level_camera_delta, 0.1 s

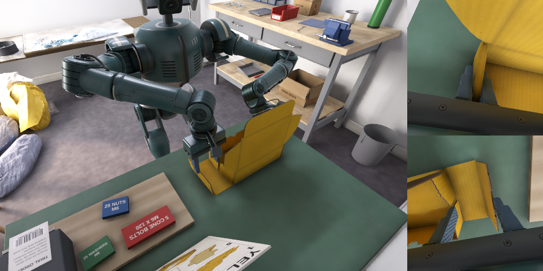R 3 503 436, 6 100 2, -84 6 -54, 61. L 241 555 557, 37 76 -54, -83 1 -55, 9. Base. Camera 580, -1 67 74, 100 1 0

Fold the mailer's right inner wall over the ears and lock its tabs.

R491498493504500495460 L499503499500500500491 B500500500
